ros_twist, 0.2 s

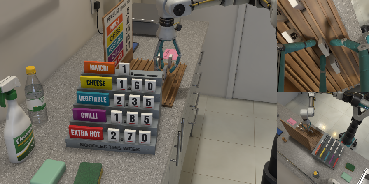R 472 -448 53, 0 0 -100, -49 87 0, 41, tips 0 -27 200, 23 13 200, -23 13 199. Base. Camera 227 921 728, 22 -84 -49, -97 -26 0

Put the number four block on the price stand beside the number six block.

twist: {linear: {x: 0.000, y: 0.000, z: 0.000}, angular: {x: 0.00, y: 0.00, z: 0.00}}
gripper: {position: 0.017}
thumb: {thumb_x: 0.000, thumb_y: 0.058, thumb_z: 0.000}
index: {index_x: -0.059, index_y: -0.034, index_z: 0.000}
middle: {middle_x: 0.053, middle_y: -0.033, middle_z: -0.002}
cmd_vel: {linear: {x: 0.000, y: 0.000}, angular: {z: 0.00}}
